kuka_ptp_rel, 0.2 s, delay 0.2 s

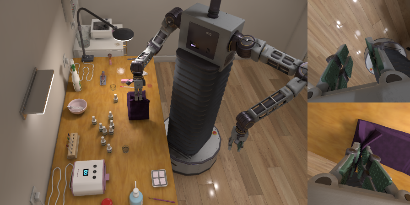R joints -7 30 -10 123 34 -93 69, 438 -235 926, 18 18 -97, -67 -70 -26, 7. L joints 64 93 -94 118 -104 63 -123, 382 473 937, 0 0 -100, 48 -88 0, 41. Torso joints 492. Camera 1431 657 2219, -56 -43 -71, -63 77 3

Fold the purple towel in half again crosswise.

R: PTP_REL {A1 -8.86, A2 -2.77, A3 8.06, A4 1.87, A5 2.72, A6 5.44, A7 -7.24}
R: GRIP(4.3)
L: PTP_REL {A1 0.04, A2 0.06, A3 0.04, A4 0.04, A5 0.06, A6 0.07, A7 -0.04}
